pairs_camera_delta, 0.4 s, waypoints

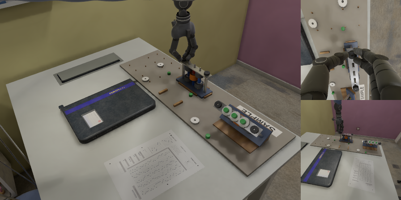R 158 -208 1087, 10 75 66, 91 -34 25, 13, tips 0 -18 176, 15 17 177, -15 18 177. Base. Camera 705, -7 -76 -65

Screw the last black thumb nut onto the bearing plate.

position x=+0 y=-3 z=-3 rotation rx=-1.4 ry=-15.4 rz=-13.1 grip=+3 thumb thumb_x=+0 thumb_y=-2 thumb_z=+0 index index_x=+0 index_y=+1 index_z=+0 middle middle_x=+0 middle_y=+2 middle_z=+0 | base forward=+0 left=+0 turn_left=+0.0
